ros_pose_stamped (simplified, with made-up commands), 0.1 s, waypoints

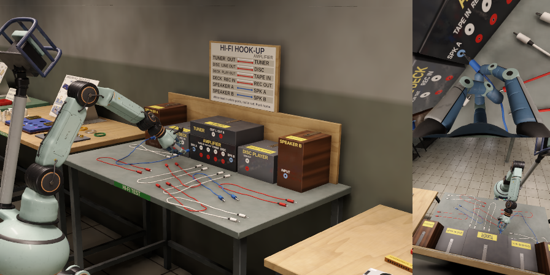R 666 -51 56, 72 -17 -68, -70 -18 -69, 14, tips 0 28 101, 9 0 143, -8 0 142. Base. Camera -935 -1950 745, 66 71 -24, 73 -68 0
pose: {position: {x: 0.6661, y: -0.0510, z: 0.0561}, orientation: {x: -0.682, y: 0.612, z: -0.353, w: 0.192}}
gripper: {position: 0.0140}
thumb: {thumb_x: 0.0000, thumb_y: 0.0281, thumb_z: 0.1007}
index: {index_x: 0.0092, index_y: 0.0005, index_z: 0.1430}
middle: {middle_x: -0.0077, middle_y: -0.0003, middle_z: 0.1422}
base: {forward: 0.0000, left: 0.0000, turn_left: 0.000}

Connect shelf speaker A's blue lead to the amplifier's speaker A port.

pose: {position: {x: 0.6681, y: -0.0488, z: 0.0561}, orientation: {x: -0.679, y: 0.616, z: -0.351, w: 0.193}}
gripper: {position: 0.0003}
thumb: {thumb_x: 0.0000, thumb_y: 0.0281, thumb_z: 0.0997}
index: {index_x: -0.0041, index_y: -0.0003, index_z: 0.1360}
middle: {middle_x: 0.0060, middle_y: -0.0019, middle_z: 0.1342}
base: {forward: 0.0004, left: 0.0000, turn_left: -0.001}
